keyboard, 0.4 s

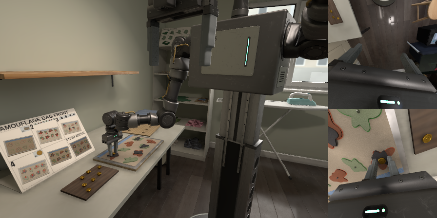R -283 482 913, 0 100 0, -53 0 -85, 29. L 22 -16 329, 0 100 0, 72 0 -70, 110. Base. Camera 524, 1 23 97, 100 -2 0

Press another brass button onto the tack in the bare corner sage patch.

R> r7
